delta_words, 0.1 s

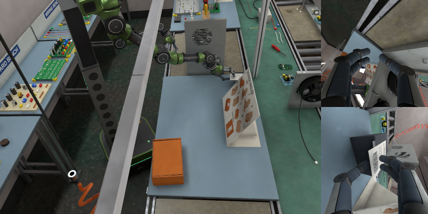R 374 1264 1584, 89 42 -18, 42 -91 -8, 23, tips 0 -20 145, 12 19 147, -12 19 147. L -39 1233 1895, 11 70 -70, 84 31 44, 20, tips 0 19 145, 12 -18 146, -12 -18 146. Base. Camera 1342, -8 69 72, 99 11 0

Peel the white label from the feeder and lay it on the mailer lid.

R right 0 close 9t500504500i500495500m500494500 L right 0 close 1t500500500i500500500m500500500 B500500500
